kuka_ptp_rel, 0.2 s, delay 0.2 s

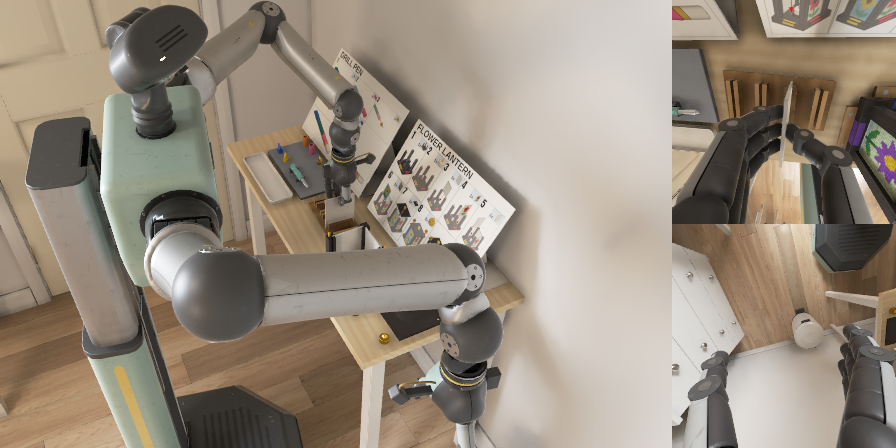R joints -5 127 -3 105 -70 33 22, 413 -530 354, 0 0 -100, 0 100 0, 126, tips 0 -75 145, 23 74 147, 0 74 147, -23 74 147. L joints 103 49 -127 110 -67 -3 -113, 461 317 104, -2 11 -99, 15 -98 -11, 0, tips 0 9 144, 23 -7 146, 0 -7 146, -23 -7 147. Torso joints 757. Base. Camera 135 -968 1209, 18 72 -67, 97 -24 0

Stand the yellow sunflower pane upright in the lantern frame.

L: PTP_REL {A1 3.20, A2 0.93, A3 1.44, A4 1.76, A5 -3.19, A6 2.44, A7 0.66}
